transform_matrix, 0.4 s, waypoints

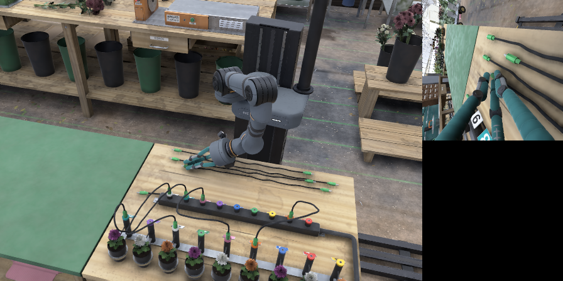R 394 -184 820, 11 -81 -57, -90 16 -41, 15. Base. Camera 1415 286 1861, -73 -27 -63, -36 93 2
matrix: -0.424 -0.899 0.112 0.394 -0.558 0.162 -0.814 -0.184 0.713 -0.408 -0.570 0.820; gripper: 0.015
base: 0.000 0.000 0.000

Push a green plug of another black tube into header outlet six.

matrix: -0.417 -0.908 0.031 0.438 -0.778 0.339 -0.529 -0.160 0.470 -0.245 -0.848 0.883; gripper: 0.000
